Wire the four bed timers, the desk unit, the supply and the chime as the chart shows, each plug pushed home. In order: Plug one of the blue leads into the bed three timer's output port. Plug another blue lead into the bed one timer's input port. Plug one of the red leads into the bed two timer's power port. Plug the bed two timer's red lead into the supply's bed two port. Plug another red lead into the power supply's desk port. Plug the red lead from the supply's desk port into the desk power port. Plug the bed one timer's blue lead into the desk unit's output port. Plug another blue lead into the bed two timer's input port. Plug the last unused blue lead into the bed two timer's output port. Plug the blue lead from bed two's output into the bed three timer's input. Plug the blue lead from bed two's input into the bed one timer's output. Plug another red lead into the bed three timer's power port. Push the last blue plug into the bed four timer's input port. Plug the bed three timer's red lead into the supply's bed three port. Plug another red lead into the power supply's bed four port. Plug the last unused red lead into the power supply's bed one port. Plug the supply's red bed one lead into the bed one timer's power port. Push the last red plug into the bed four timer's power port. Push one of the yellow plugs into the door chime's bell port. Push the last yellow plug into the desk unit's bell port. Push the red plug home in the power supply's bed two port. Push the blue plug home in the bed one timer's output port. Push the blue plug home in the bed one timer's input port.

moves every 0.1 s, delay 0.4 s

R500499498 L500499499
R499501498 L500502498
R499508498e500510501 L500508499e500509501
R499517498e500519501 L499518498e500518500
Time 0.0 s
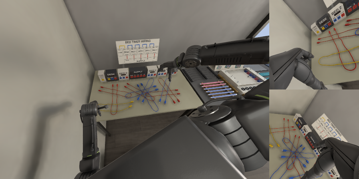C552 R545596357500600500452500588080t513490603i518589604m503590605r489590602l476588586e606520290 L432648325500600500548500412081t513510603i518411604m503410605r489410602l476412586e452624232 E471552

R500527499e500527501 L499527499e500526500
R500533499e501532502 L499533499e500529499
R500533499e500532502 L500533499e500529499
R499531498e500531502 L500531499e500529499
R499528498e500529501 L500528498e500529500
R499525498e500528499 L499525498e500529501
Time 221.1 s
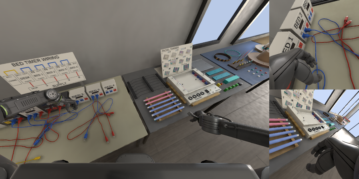C550 R593642309491599510571500570027t513519604i517559605m503559605r489559602l477562591e626556245 L382653329494591458458460419027t513481604i517441605m503441605r490440602l477439592e375562268 E500550

L489499453505553485500
L490499453503552483500
L490502454501550483500e500503501
L492505457499546483500
L494508465497537487500
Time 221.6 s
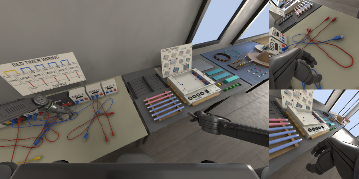C550 R593642309491599510571500570027t513519604i517559605m503559605r489559602l477562591e626556245 L377653313481595477410474465027t513481604i517441605m503441605r490440602l477439592e371561260 E500550

L496509474497527491500
L497507484498516495500
hold
hold
L500500498
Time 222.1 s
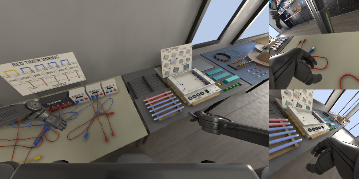C550 R593642309491599510571500570027t513519604i517559605m503559605r489559602l477562591e626556245 L373654297492599488404495527027t513481604i517441605m503441605r490440602l477439592e371562258 E500550

hold
hold
hold
L501500499
hold
hold
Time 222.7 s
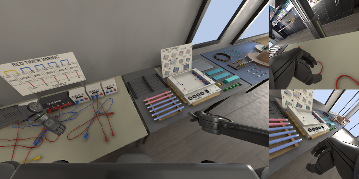C550 R593642309491599510571500570027t513519604i517559605m503559605r489559602l477562591e626556245 L373656293494599488409500540027t513481604i517441605m503441605r490440602l477439592e372564260 E500550

B500503500
L501499499 B498514500
B496528500
B495542500
B494550500
B493555500
B493553500
B495547500
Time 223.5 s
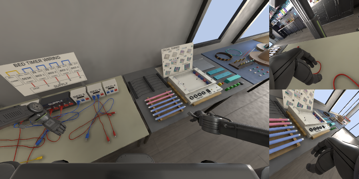C550 R591642309490599510571500570027t513519604i517559605m503559605r489559602l477562591e623556244 L371655293494599487409499540027t513481604i517441605m503441605r490440602l477439592e369564259 E500550

B496536500
B497522500
hold
hold
hold
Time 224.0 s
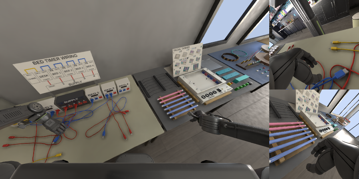C550 R593641309491599510571499570027t513519604i517559605m503559605r489559602l477562591e628556245 L374657293495599488409500540027t513481604i517441605m503441605r490440602l477439592e374564260 E500550

hold
hold
hold
hold
hold
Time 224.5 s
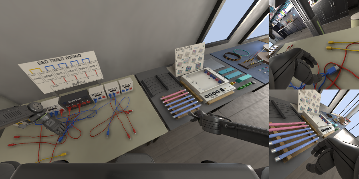C550 R593642309490599510571500570027t513519604i517559605m503559605r489559602l477562591e625556245 L373656293494599488409500540027t513481604i517441605m503441605r490440602l477439592e371564259 E500550

hold
L500502495500501500500
L497507491500502500500
L496515487500503500500
L495521486
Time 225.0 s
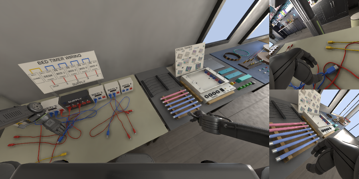C550 R593641309491599510571500570027t513519604i517559605m503559605r489559602l477562591e626556245 L373657293495599488409500540027t513481604i517441605m503441605r490440602l477439592e372564260 E500550

L495524485500503500500
L496524486500503500500
L497523488
L498521492
L499518495
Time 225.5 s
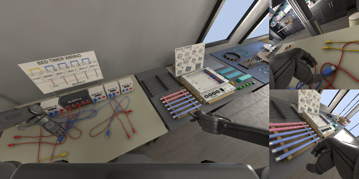C550 R593642309491599510571500570027t513519604i517559605m503559605r489559602l477562591e626556245 L372660290494599488409500543027t513481604i517441605m503441605r490440602l477439592e372565260 E500550

L500513497
L500508498
hold
hold
hold
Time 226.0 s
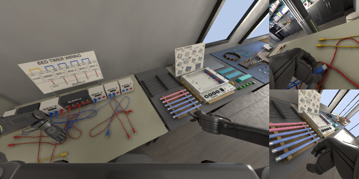C550 R593642309491599510571500570027t513519604i517559605m503559605r489559602l477562591e626556245 L370669286494599488411500545027t513481604i517441605m503441605r490440602l477439592e374571262 E500550

Lt500498500i500503500m500503500r500503500l500503500
Lt500496500i500505500m500505500r500505500l500505500
Lt500496500i500505500l500505500
Lt500496500i500505500m500505500r500506500l500505500
Lt500496500i500505500m500505500r500506500l500505500
Li500505500m500505500r500506500l500505500
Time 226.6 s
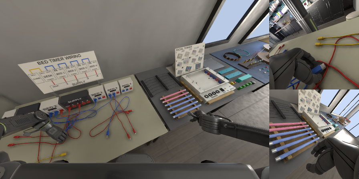C550 R593642309491599510571500570027t513519604i517559605m503559605r489559602l477562591e626556245 L370671286494599488411500545025t513480604i517442605m504442605r490441602l477440592e375572263 E500550

Lt500497500i500505500m500505500r500507499l500505500
Lt500499500i500501500m500501500r500508499l500506500
Lt501488496i500507497m500504498r500508499l500506500
Lt502476491i499513495m500507497r500507500
Lt503469487i499517493m500509496
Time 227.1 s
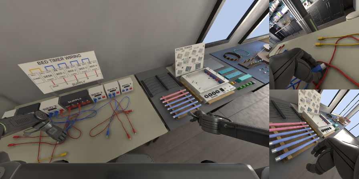C550 R592642309491599510571500570027t513519604i517559605m503559605r489559602l477562591e626556245 L370671286494599488411500545014t513476605i517449606m503449606r490447603l477448592e375572263 E500550

Lt503471487
hold
Lt503472487i500518493m501510496r501505498l500501500
hold
hold
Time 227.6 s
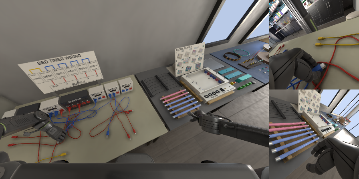C550 R592642309491599510571500570027t513519604i517559605m503559605r489559602l477562591e626556245 L370671286494599488411500545010t513473604i517450606m503450606r489455603l477455592e375572263 E500550

Lt502471486i497519492m501511495l500502500
L499496498
L499490497500499501500
L500482495500494501500
L503477495500487500500
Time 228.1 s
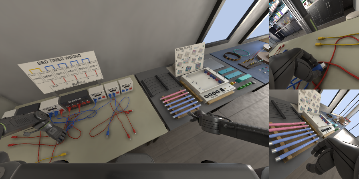C550 R593642309491599510571500570027t513519604i517559605m503559605r489559602l477562591e626556245 L370671286494599488411500545010t515473604i521450606m503450606r490455603l476456592e375572263 E500550

L510480497500474500500
L517486501500463499500
L522492506500456499500
L524495510500454499500
L524496511500458499500
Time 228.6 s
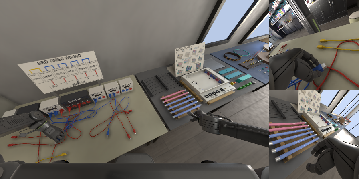C550 R593642309491599510571500570027t513519604i517559605m503559605r489559602l477562591e626556245 L371666285494599487407499538010t515473604i522451606m504450606r490455603l476457592e373568259 E500550

L521496511500464500500
L517496508501473500500
L512497506501481500500
L507498503501489499500
hold
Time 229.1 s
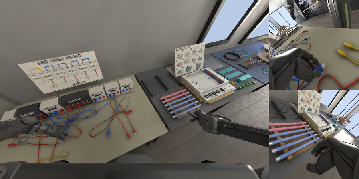C550 R593642309491599510571500570027t513519604i517559605m503559605r489559602l477562591e626556245 L379663288502599486401500483010t515473604i522451606m504450606r490455603l476457592e370563251 E500550

hold
L500499500500499500500
hold
hold
hold
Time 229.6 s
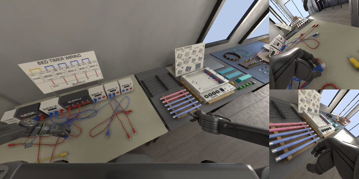C550 R593642309491599510571500570027t513519604i517559605m503559605r489559602l477562591e626556245 L383663290505599487407500463010t515473604i522451606m504450606r490456603l476457592e369560248 E500550

hold
L501500499
hold
hold
hold
L500499499
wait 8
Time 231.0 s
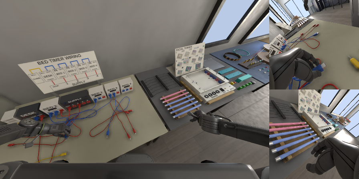C550 R593642309491599510571500570027t513519604i517559605m503559605r489559602l477562591e626556245 L383663290505599487407500462010t515473604i523451606m504451606r490456603l476457592e369560247 E500550

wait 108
B499493500
B497480500
B495465500
B494453500
B493447500
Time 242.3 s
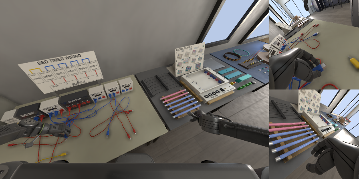C550 R593642309491599510571500570027t513519604i517559605m503559605r489559602l477562591e626556245 L383663290505599487407500462010t514473604i523451606m504451606r490456603l476457592e369560247 E500550

B493447500
B493454500
B495466500
B498482500
hold
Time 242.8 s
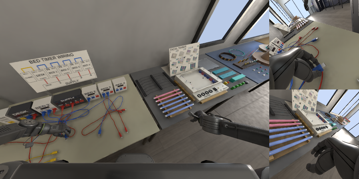C550 R593642309491599510572500570027t513519604i517559605m503559605r489559602l477562591e627556244 L384662290505599487408500462010t514473604i523451606m504451606r490456603l476457592e369560247 E500550

hold
hold
hold
hold
hold
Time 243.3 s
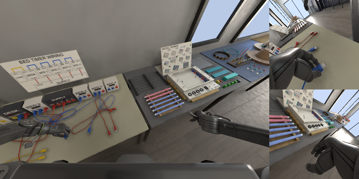C550 R591642309490599510571500570027t513519604i517559605m503559605r489559602l477562591e624556246 L382662290505599487408500462010t514473604i523451606m504451606r490456602l476457592e367560248 E500550

hold
hold
hold
hold
hold
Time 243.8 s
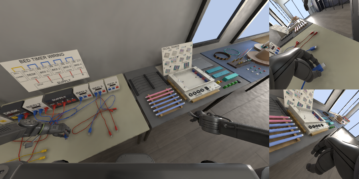C550 R592642309490599510571500570027t513519604i517559605m503559605r489559602l477562591e626556245 L383662290505599487407500462010t514473604i523451606m504451606r490456602l476457592e368560248 E500550

hold
hold
hold
hold
hold
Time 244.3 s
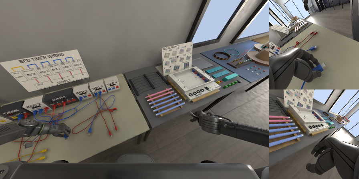C550 R593642309491599510571500570027t513519604i517559605m503559605r489559602l477562591e626556245 L383663290505599487407500462010t514473604i523451606m504451606r490456602l476457592e369560247 E500550

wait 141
L504499504498496504500
L509499510497491507500
L518499522495482510500
L526498533494473510500
L533497544493464509500
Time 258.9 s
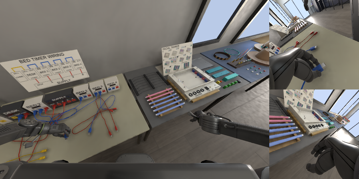C550 R593642309491599510571500570027t513519604i517559605m503559605r489559602l477562591e626556245 L383663290505599487408500462010t514473604i523451606m504451606r490456602l476457592e369560247 E500550

L536497550493458508500
L537496555494454506500
L535495558494452505500
L532495559495451503500
L529495559495450502500
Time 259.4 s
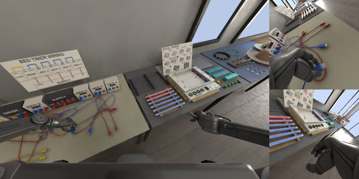C550 R593642309491599510571500570027t513519604i517559605m503559605r489559602l477562591e626556245 L391663300498598479424484437010t514473604i523450606m504451606r490456602l476457592e369560249 E500550

L523495557496449502500
L518496554497448501500e516512537
L512496548498448501500
L507496541499448500500
L502497533500448501500
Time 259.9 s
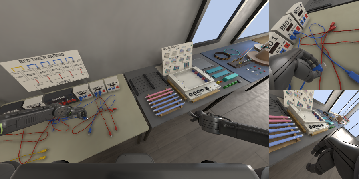C550 R593642309491599510571500570027t513519604i517559605m503559605r489559602l477562591e626556245 L404661322509595471478473406010t514473604i523451606m504451606r490456602l476457592e372564260 E500550

L497497527502448502500
L493498521503448503500
L489499517504448504500
L485501513504447505500e514511517
L482502511503448507500
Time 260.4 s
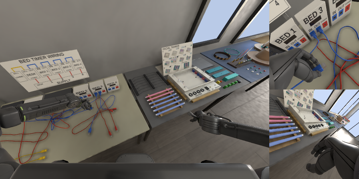C550 R593642309491599510571500570027t513519604i517559605m503559605r489559602l477562591e626556245 L409660340526594480542470415010t514473604i523451606m504451606r490456603l476457592e378568272 E500550

L480503510503448509500
L477504510502448510500
L477504509501450512500
L478505508499455512500e532511533
L483504507498463513500e534505535
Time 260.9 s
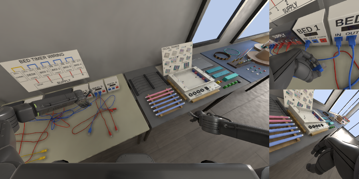C550 R593642309491599510571500570027t513519604i517559605m503559605r489559602l477562591e626556245 L404660347527596504589477461010t514473604i523451606m504451606r490456603l476457592e382573278 E500550

L487503505497473513500e532501532
L492500503498483511500e524499523
L495499500498491507500e516502515
hold
hold
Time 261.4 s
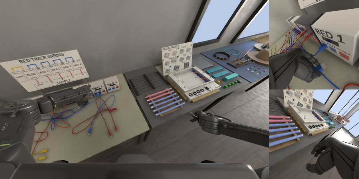C550 R593642309491599510571500570027t513519604i517559605m503559605r489559602l477562591e626556245 L395662352506599515598491519010t514473604i523451606m504451606r490456603l477457592e393578288 E500550

hold
hold
hold
hold
hold
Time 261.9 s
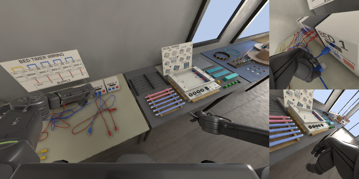C550 R593642308491599510571500570027t513519604i517559605m503559605r489559602l477562591e626556244 L393662353496599513596500530010t514473604i523451606m504451606r490456603l477457592e398578293 E500550

L499500499
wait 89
L497500504502498501500
L495501509504496502500e510501508
L493502515505495502500e516501512
L492501519505495502500e520502514
L492500518
L493499516503498501500
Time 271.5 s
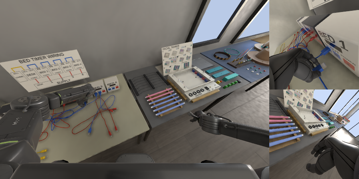C550 R593642308491599510571500570027t513519604i517559605m503559605r489559602l477562591e626556244 L393662353496599514595500530010t514473604i523451606m504451606r490456603l477457592e399578293 E500550

L494499512
L495500509
L497500507
L497500505
hold
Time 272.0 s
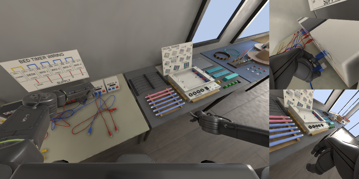C550 R592642308491599510571500570027t513519604i517559605m503559605r489559602l477562591e626556244 L390663360493598518594500535010t513473604i523451606m504451606r490456603l477457592e405579297 E500550

L499499501
hold
hold
hold
hold
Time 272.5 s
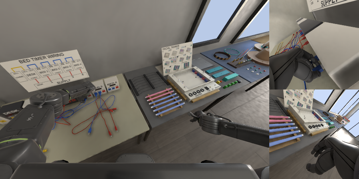C550 R592642308491599510571500570027t513519604i517559605m503559605r489559602l477562591e626556244 L389663363493598519594500535010t513474604i523451606m504451606r490456603l476457592e408580299 E500550

L498499503t504465482i494520491m500512495r501505498
L497499506t505461478i494523489m501513494r501506497
L496499508m501514494
L496499509t507460477i498524488m501514493l501501500
L495500508i499525488m500514493
L495500507
L496500506
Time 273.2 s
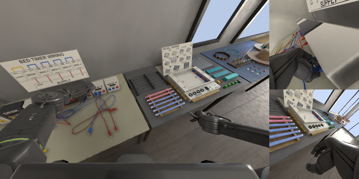C550 R592642309491599510571500570027t513519604i517559605m503559605r489559602l477562591e626556245 L388663364493598519594500535010t511473604i518451606m503451606r490455603l476457592e409581300 E500550

hold
hold
hold
hold
L499500500500500499500t509461479i499523489r501506497
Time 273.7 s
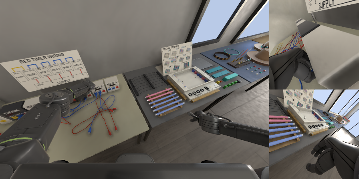C550 R592642309490599510571500570027t513519604i517559605m503559605r489559602l477562591e625556246 L387663367492598519593500536010t508474604i517452606m504452606r490455603l477458592e414582302 E500550

L500500498t508468485i500517492m499509495r500501499l499496500
Lt505489497i500501498m499498499r500492499l498489501
L500500499499500499500t504505500i499490499m499491499r499488500l499483500
L499499501t502508500i496489499m499490499r500489500l500486500
L498498499i498490499m500489499r500491500l501491499
